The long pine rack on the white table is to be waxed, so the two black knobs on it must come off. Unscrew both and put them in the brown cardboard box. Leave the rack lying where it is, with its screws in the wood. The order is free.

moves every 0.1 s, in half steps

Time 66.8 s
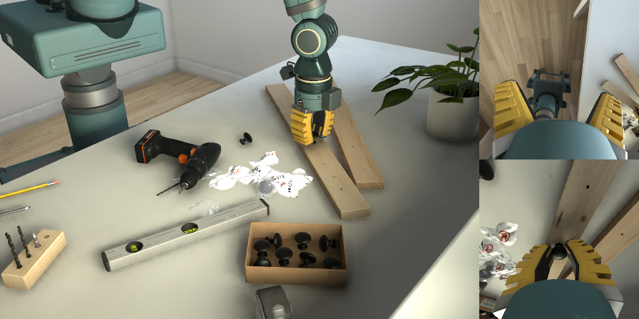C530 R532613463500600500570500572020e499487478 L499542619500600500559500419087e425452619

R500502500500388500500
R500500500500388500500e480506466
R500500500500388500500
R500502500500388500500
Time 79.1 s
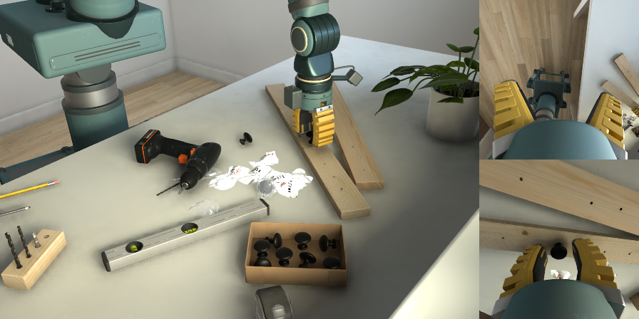C530 R532612463500600500536500407040e507489493 L499542619500600500559500419087e425452619

R500502500500612500500
R501500501500610500500
R501500501500604500477
R500500500500580500500
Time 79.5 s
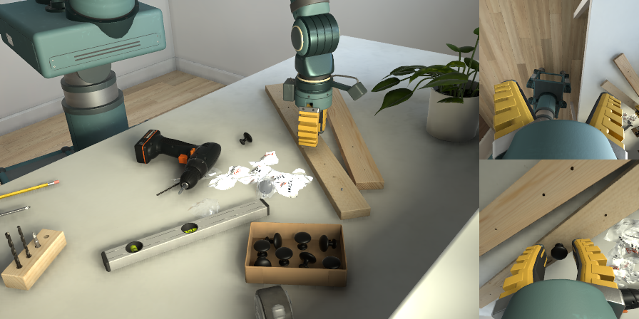C530 R532612463500600500456500410040e510491500 L499542619500600500559500419087e426452619

R500500500500548500500
R500500500500520500500
hold
hold
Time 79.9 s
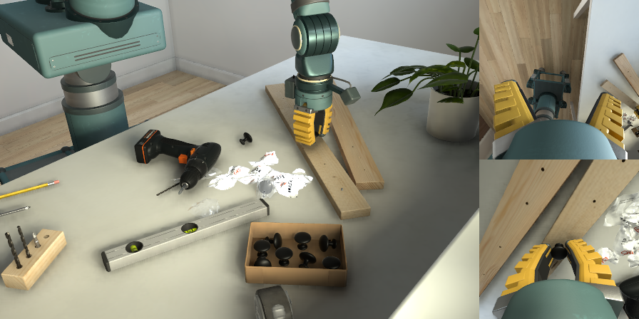C530 R532612463500600500437500422021e511492503 L499542619500600500559500419087e426452619

hold
hold
R500500500500500500495
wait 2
R499502501500454500500
R499502501500408500500
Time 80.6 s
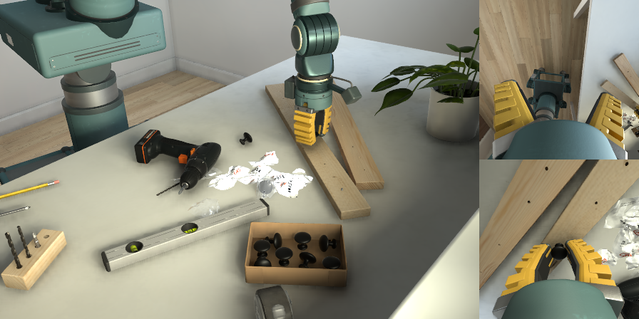C530 R532612463500600500441500419021e511491501 L499542619500600500559500419087e426452619

R500502500500390500500
R500502500500388500500e483488461
R500500500500390500500
R500500500500388500500
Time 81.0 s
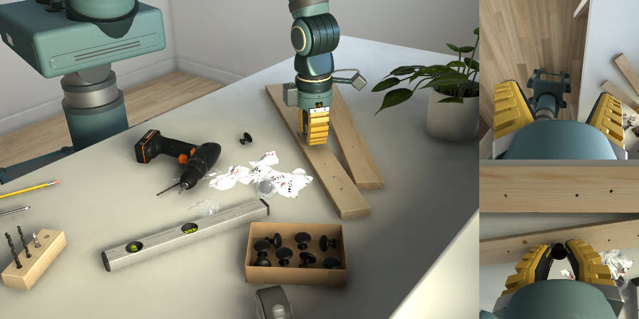C530 R532612463500600500528500404021e507489494 L499542619500600500559500419087e426452619

R500502500500388500500
R500502500500386500500
R499502499500388500500
R500502500500390500500
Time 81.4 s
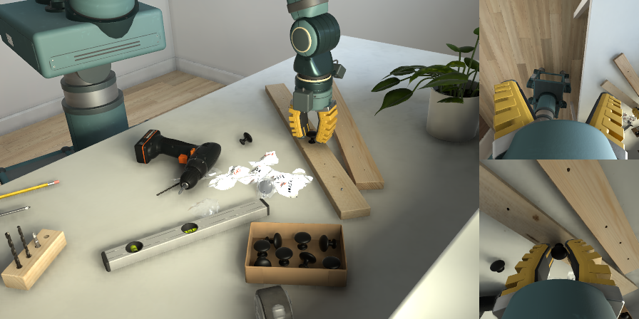C530 R532612463500600500585500447021e504487487 L499542619500600500559500419087e426452619

R500500500500388500500
R500500500500386500500
R500502500500388500500e481500465
R500502500500390500500
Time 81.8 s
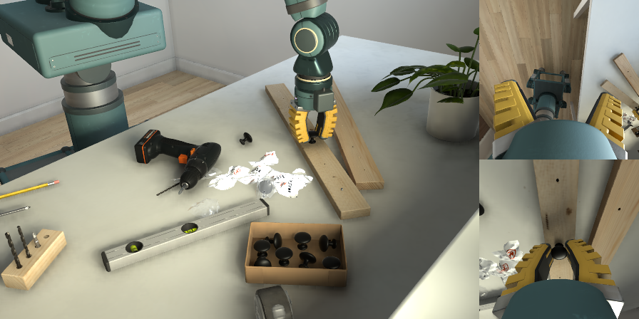C530 R532612463500600500592500538021e500487480 L499542619500600500559500419087e426452619

R500502500500390500500
R500502500500388500500
R500502500500388500500
R500502500500390500500
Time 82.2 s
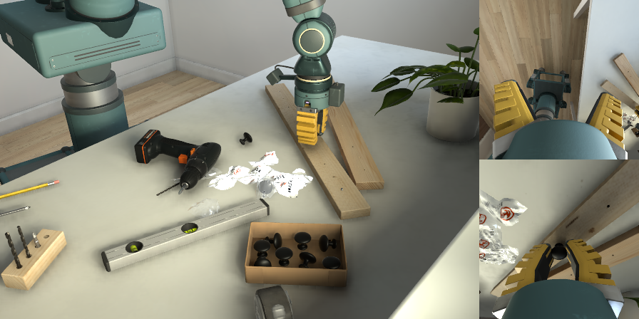C530 R532612463500600500544500590021e497487474 L499542619500600500559500419087e426452619

R500502500500388500500
R500502500500390500500
R500502500500388500500
R500502500500388500500
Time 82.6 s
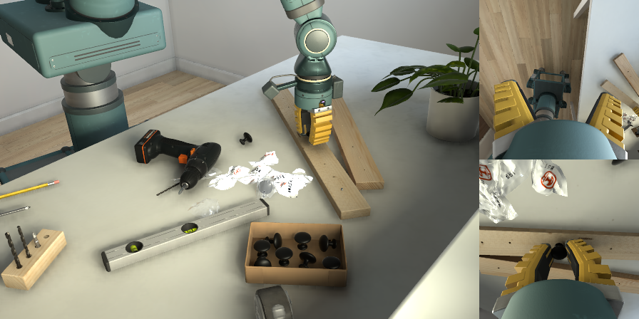C530 R532612463500600500453500588021e493489468 L499542619500600500559500419087e426452619

R500502500500388500500
R500502500500386500500
R500502500500388500500e476514468
R500502500500388500500
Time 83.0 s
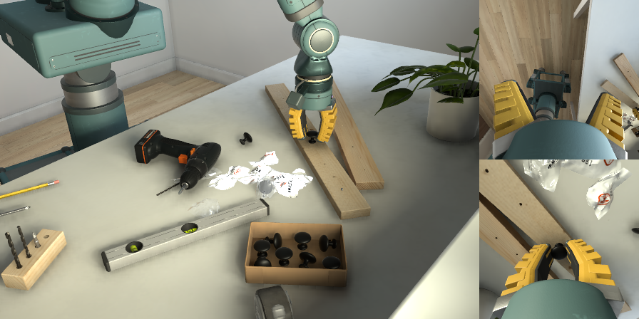C530 R532612463500600500403500525021e488491462 L499542619500600500559500419087e426452619

R500502500500388500500
R500502500500390500500
R500502500500390500500
R500500500500392500520
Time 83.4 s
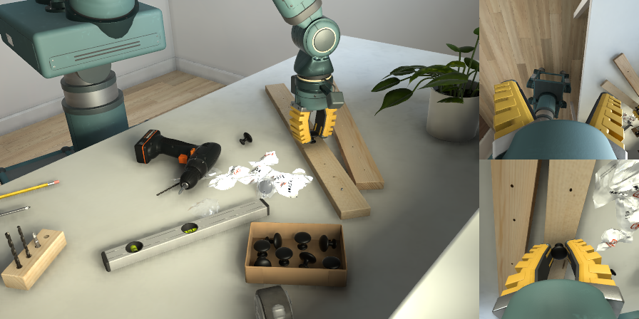C530 R532612463500600500417500444021e484494457 L499542619500600500559500419087e425452619

R500502500500422500500e483514480
R500502500500452500500
R500500500500478500500
hold
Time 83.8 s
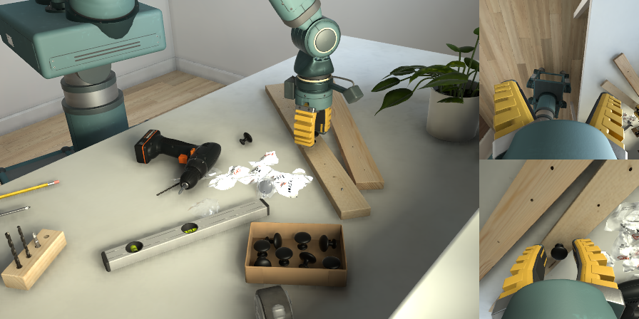C530 R532612463500600500446500416041e482496454 L499542619500600500559500419087e425452619

hold
hold
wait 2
R500500500500548500500
R500500500500594500500
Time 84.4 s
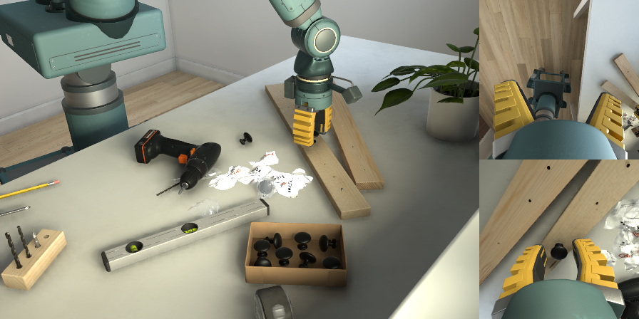C530 R532612463500600500443500418041e483495455 L499542619500600500559500419087e425452619

R500500500500610500500
R500500500500612500500
R500500500500610500500
R500500500500610500500e516488521
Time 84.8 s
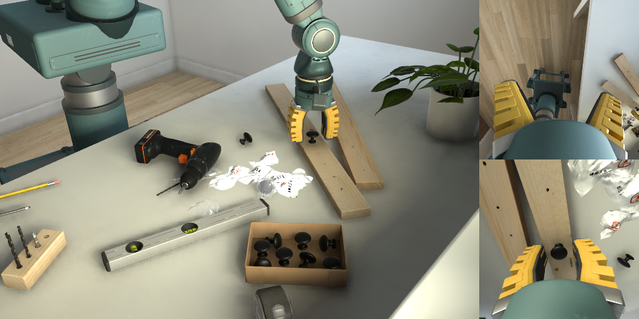C530 R532612463500600500401500486041e487492460 L499542619500600500559500419087e425452619

R500500500500612500500
R500500500500610500500
R500500500500612500500
R500500500500612500500
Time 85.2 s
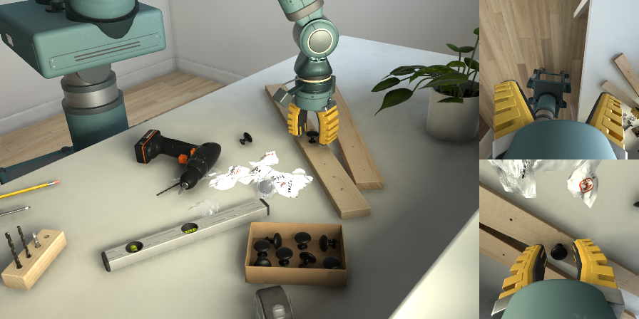C530 R532612463500600500429500571041e491490466 L499542619500600500559500419087e425452619

R500500500500614500500
R500500500500614500500
R500500500500610500500
R500500500500612500500
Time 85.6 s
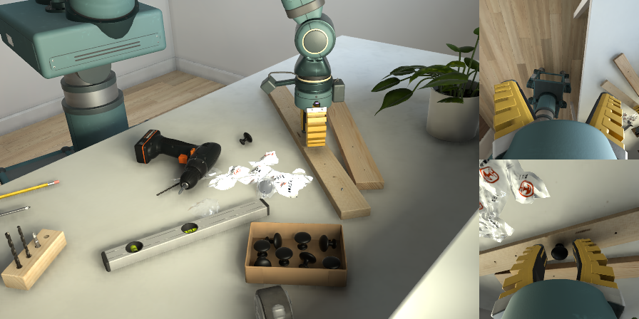C530 R532612463500600500506500600041e495488472 L499542619500600500559500419087e425452619

R500500500500612500500
R499500501500610500500
R499500501500610500500
R500500500500612500500e514500523
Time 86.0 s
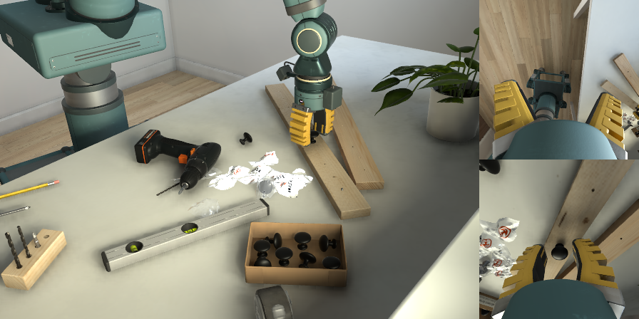C530 R532612463500600500578500562041e499487479 L499542619500600500559500419087e425452619

R500500500501612501500
R500500500500610500500
R501500501500610500500
R501500501500612500500
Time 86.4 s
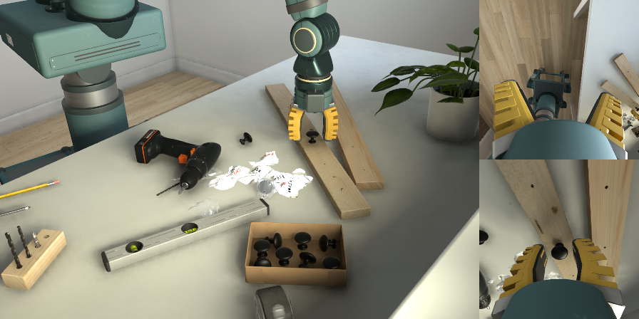C530 R532612463500600500599500484041e502487484 L499542619500600500559500419087e426452619

R500500500500612500500
R500500500500610500500
R500500500500612500500
R500500500500610500500
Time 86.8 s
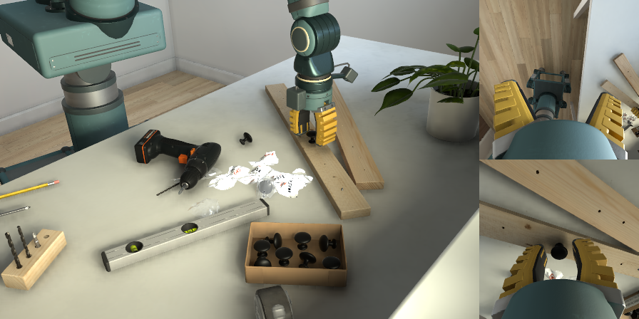C530 R532612463500600500553500415041e506488491 L499542619500600500559500419087e425452619

R500500500500608500500e514508528
R500500500500612500500
R500500500500612500500
R500500500500606500476
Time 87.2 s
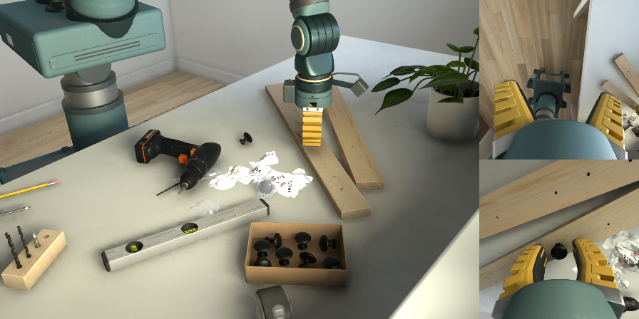C530 R532612463500600500473500404041e509490498 L499542619500600500559500419087e426452619

R500502500500576500500
R500500500500544500500
R499500501500522500500
hold
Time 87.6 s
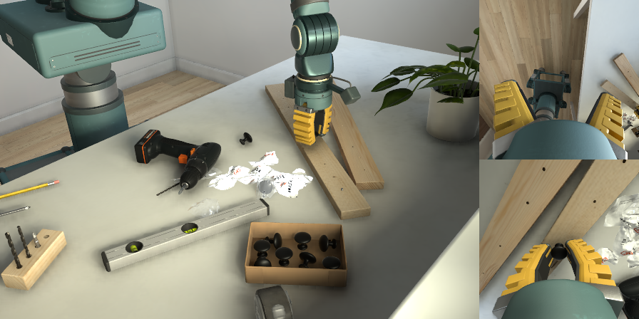C530 R532612463501600500437500422021e511491502 L499542619500600500559500419087e426452619

hold
hold
R500500500500500500496
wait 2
R500500500500452500500
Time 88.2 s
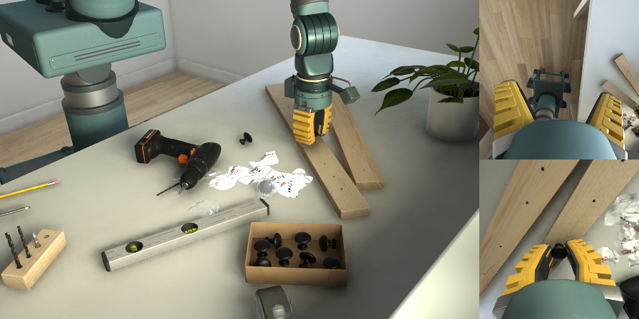C530 R532612463501600500437500422021e511491502 L499542619500600500559500419087e426452619

R500502500500406500500
R500500500500390500500
R500500500500390500500e483488461
R500500500500388500500
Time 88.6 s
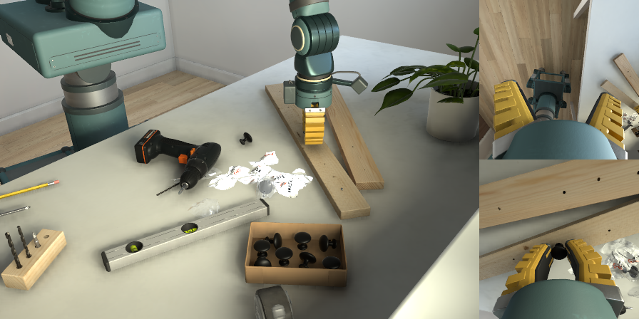C530 R532612463500600500497500400021e508489495 L499542619500600500559500419087e426452619

R499500499500388500500
R500500500500390500500
R500500500500388500500
R500500500500388500500
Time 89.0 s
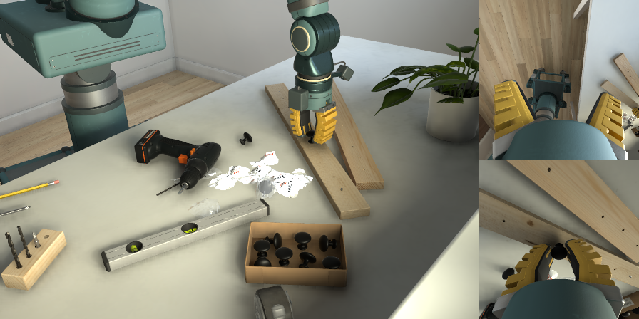C530 R532612463500600500579500438021e505487488 L499542619500600500559500419087e426452619

R500500500500386500500
R500500500500388500500
R500500500500388500500
R500500500500390500500
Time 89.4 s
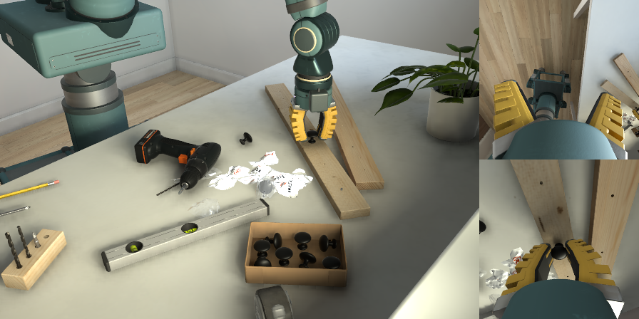C530 R532612463500600500598500518021e501487482 L499542619500600500559500419087e426452619

R500500500500388500500e481504465
R500500500500390500500
R500500500500388500500
R500500500500388500500
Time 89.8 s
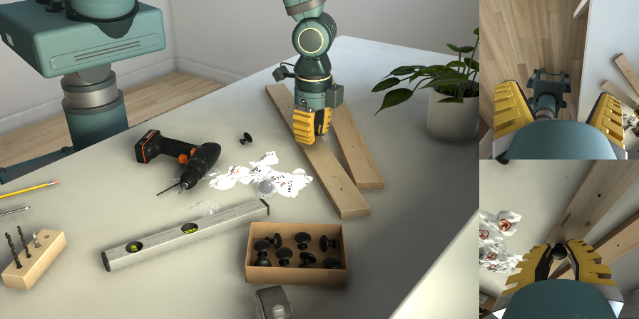C530 R532612463500600500553500585021e497487476 L499542619500600500559500419087e426452619

R500500500500388500500
R500500500500390500500
R500500500500390500500
R500500500500388500500
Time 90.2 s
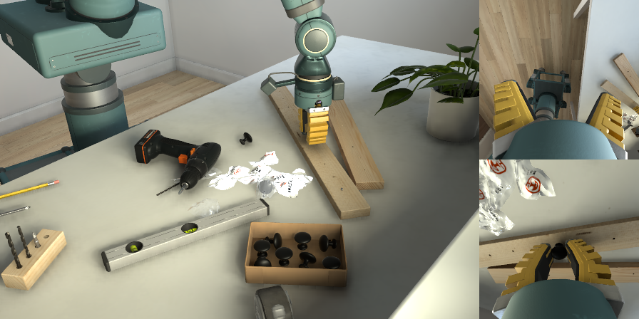C530 R532612463500600500473500596021e494488470 L499542619500600500559500419087e426452619

R500502500500386500500
R500502500500390500500
R500500500500386500500
R500500500500386500500e476514468
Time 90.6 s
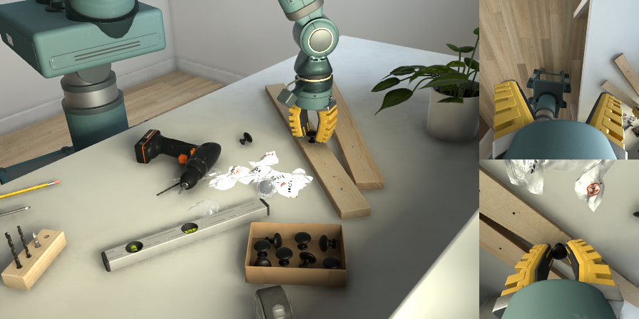C530 R532612463500600500410500544021e489490464 L499542619500600500559500419087e426452619

R500500500500390500500
R500500500500390500500
R500502500500390500500
R500502500500390500500
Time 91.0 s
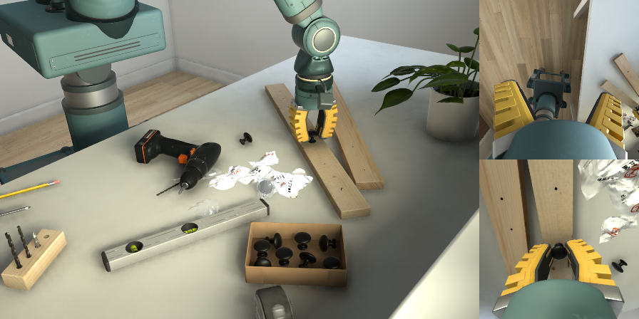C530 R532612463500600500407500464021e485493458 L499542619500600500559500419087e425452619

R500500500500392500519
R500500500500420500500
R500500500500450500500e487510485
R500500500501478499500
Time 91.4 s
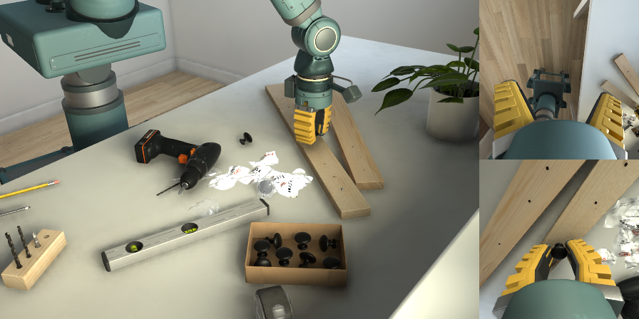C530 R532612463500600500444499417027e482496454 L499542619500600500559500419087e425452619

hold
R500502500500500500500
hold
R500500500
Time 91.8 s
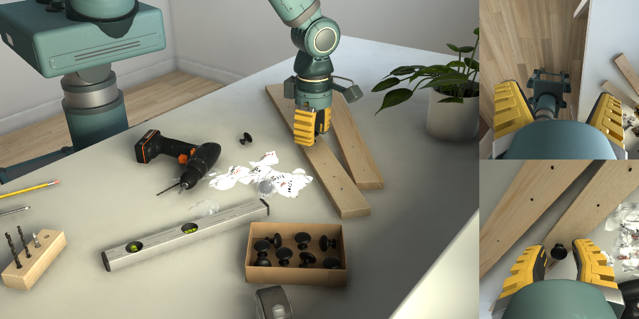C530 R532612463500600500446500416040e482496454 L499542619500600500559500419087e426452619

hold
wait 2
R500500500500546500500
R500500500500592500500
R500500500500612500500
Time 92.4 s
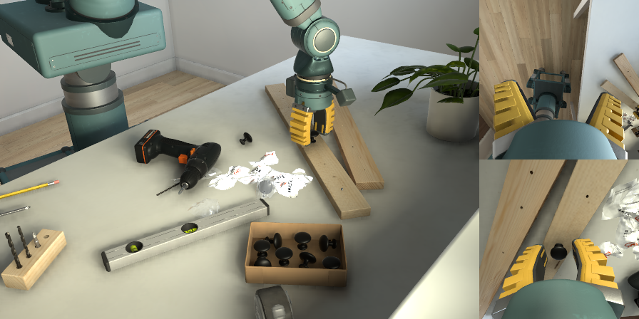C530 R532612463500600500421500438040e483495456 L499542619500600500559500419087e426452619

R500500500500612500500
R500500500500610500500
R500498500500612500500
R500500500500614500500
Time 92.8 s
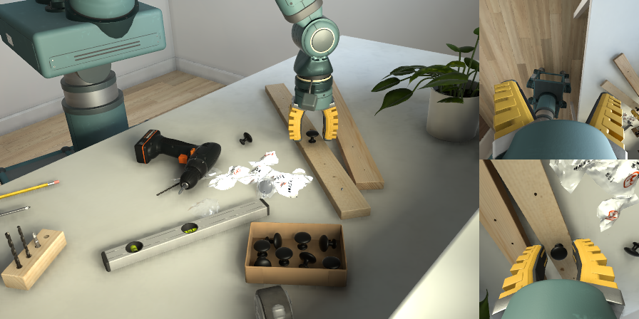C530 R532612463500600500401500516040e488491461 L499542619500600500559500419087e426452619

R500500500500614500500e517490523
R500500500500612500500
R500500500500612500500
R501500501500610500500
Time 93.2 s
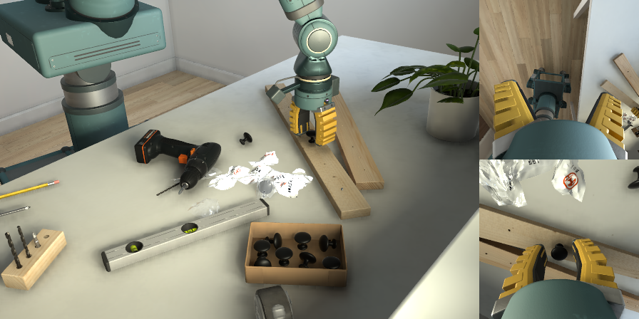C530 R532612463500600500446500584040e492489467 L499542619500600500559500419087e426452619

R500500500500612500500
R500500500500612500500
R500500500500612500500
R500500500500610500500
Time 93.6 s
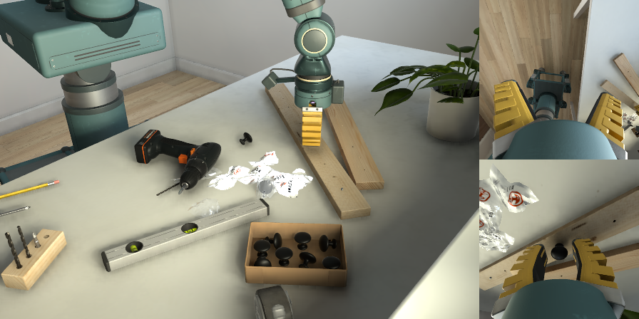C530 R532612463500600500517500599040e496487474 L499542619500600500559500419087e426452619

R500500500500610500500
R500500500500610500500
R500500500500610500500
R500500500500610500500
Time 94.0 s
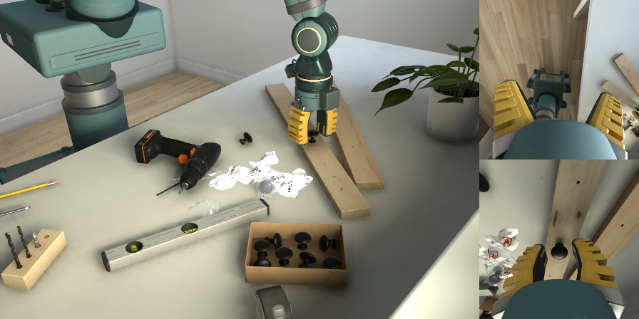C530 R532612463500600500590500544040e500487480 L499542619500600500559500419087e426452619

R500500500500610500500
R500500500500610500500e511502523
R500500500500612500500
R499500501500610500500
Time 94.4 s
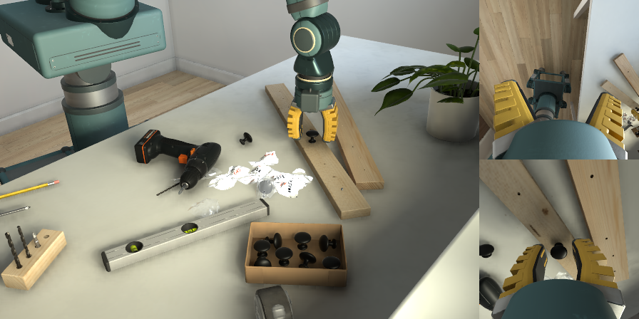C530 R532612463500600500596500473040e503487485 L499542619500600500559500419087e425452619

R499500501500610500500
R500500500500612500500
R500500500500612500500
R500500500500610500500
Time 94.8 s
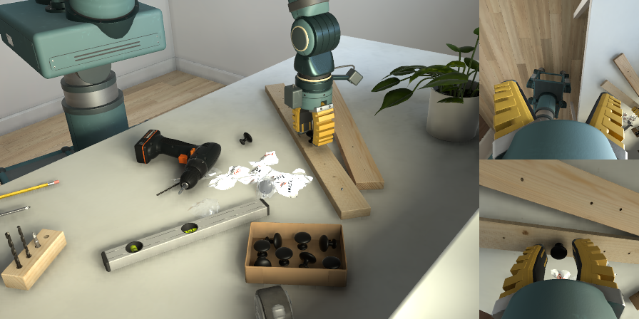C530 R532612463500600500536500407040e506488492 L499542619500600500559500419087e425452619

R500500500500614500500
R500502500500610500500
R501500501500606500477e513510530
R500500500500576500500
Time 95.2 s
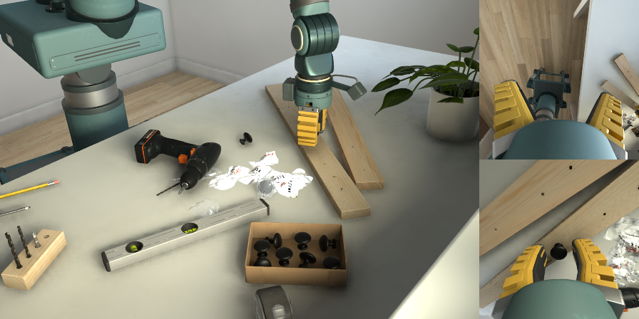C530 R532612463500600500464500407040e510491500 L499542619500600500559500419087e425452619

R500500500500546500500
R500500500500522500500
hold
R500500500
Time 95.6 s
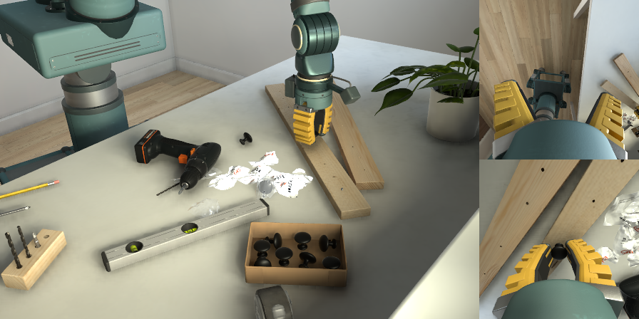C530 R532612463500600500437500422021e511491502 L499542619500600500559500419087e425452619

hold
hold
R500502500500500500495
hold
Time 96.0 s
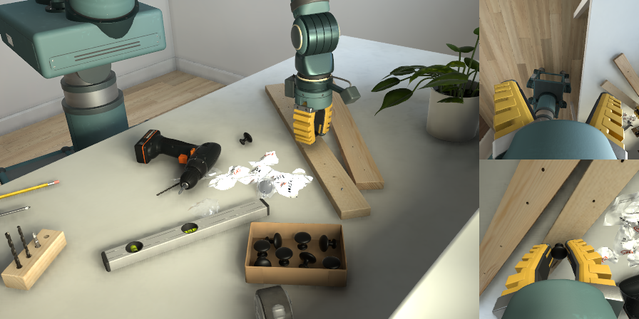C530 R532612463500600500437500422021e510491501 L499542619500600500559500419087e425452619

hold
R500502500500454500500
R500502500500406500500
R499502499500388500500
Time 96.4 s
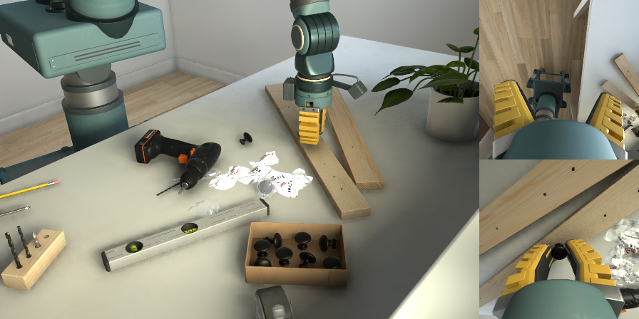C530 R532612463500600500476500403021e509490499 L499542619500600500559500419087e425452619

R499502499500388500500
R500502500500388500500
R500502500500388500500
R500502500500388500500
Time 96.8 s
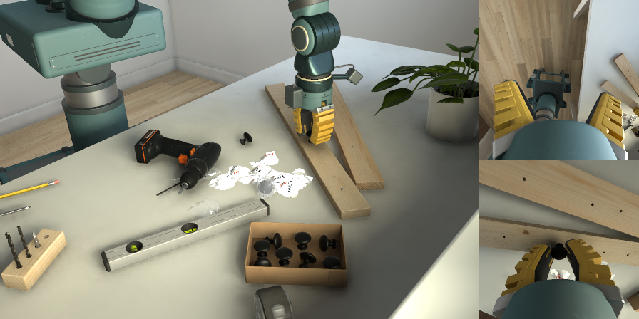C530 R532612463500600500556500417021e506488492 L499542619500600500559500419087e425452619

R499502499500388500500
R499502499500388500500
R499502499500390500500e481496462
R499502499500386500500
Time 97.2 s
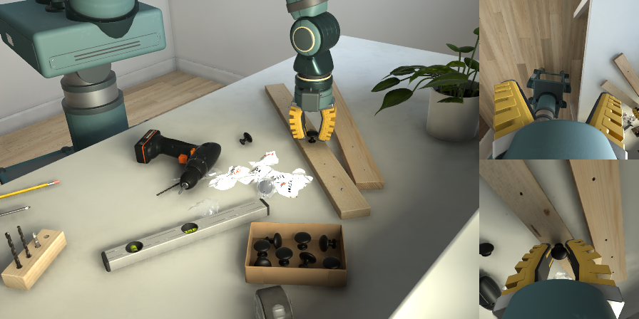C530 R532612463500600500599500486021e503487485 L499542619500600500559500419087e426452619

R499502499500388500500
R500502500500388500500
R500502500500388500500
R500502500500390500500
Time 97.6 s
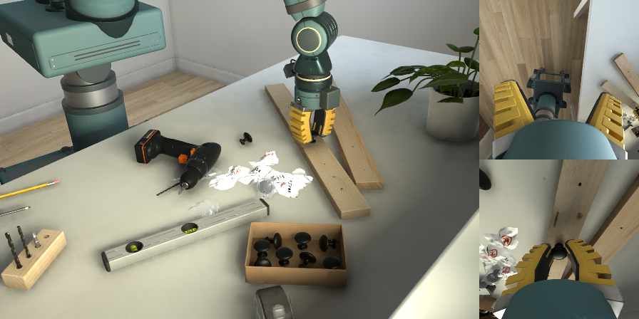C530 R532612463500600500583500556021e499487478 L499542619500600500559500419087e426452619

R500502500500388500500
R500502500500386500500
R500502500500390500500
R500502500500388500500
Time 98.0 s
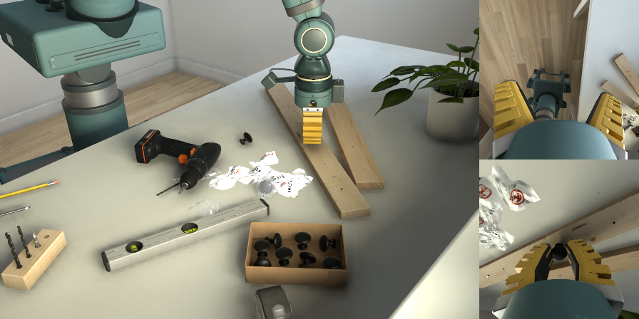C530 R532612463501600500503500600021e495487472 L499542619500600500559500419087e426452619

R500502500499390501500
R500502500499390501500
R500502500500390500500e476512465
R500502500500390500500
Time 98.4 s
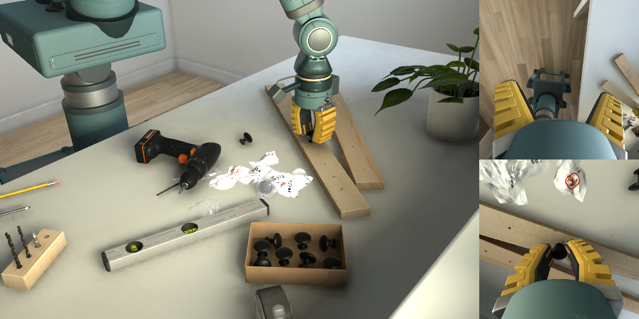C530 R532612463500600500436500577021e491489466 L499542619500600500559500419087e426452619

R500502500500388500500
R500502500500388500500
R500502500500388500500
R500500500500390500500
